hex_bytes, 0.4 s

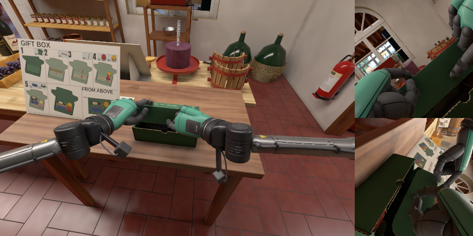R 43 358 376, 10 47 88, -99 -1 11, 0, tips 32 78 95, 28 110 121, 5 40 64, -10 38 58, -22 38 55. L -113 367 383, 24 82 52, -34 57 -75, 0, tips 33 -78 94, 29 -109 121, 5 -40 64, -10 -37 59, -22 -37 54. Base. Head -10 35. Camera 483, 2 68 73, 100 -3 0

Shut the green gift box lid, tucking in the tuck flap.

90A7CC7AD800800800FFF80080080080080080080080080080080080080080080082A8F08A58A480C7FDFFF8008008007F77F2803800800800800800800800800800800800800800800
